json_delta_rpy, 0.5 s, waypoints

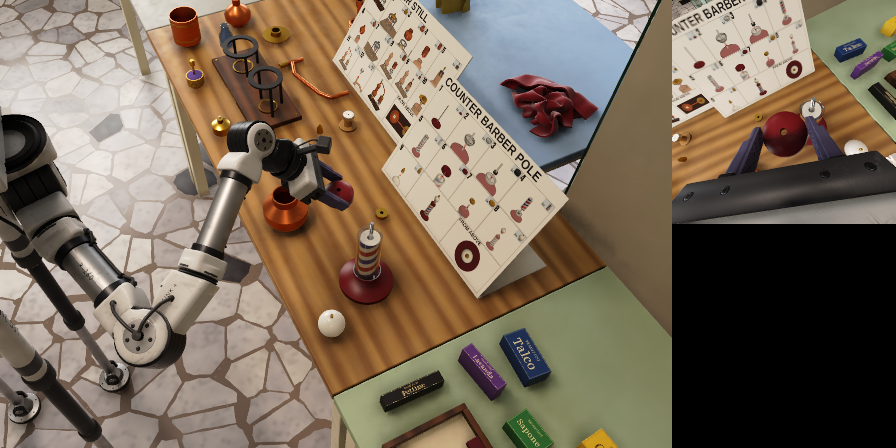R 772 -126 258, 67 -12 -73, -18 -98 0, 59. Base. Camera 480 -841 1180, 22 56 -80, 94 -35 2

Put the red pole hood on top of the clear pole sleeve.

{"arm": {"position": {"x": 37.8, "y": -59.8, "z": -19.2}, "grip": 0.45}, "base": {"forward": 0.0, "left": -0.1, "turn_left": 0.0}}
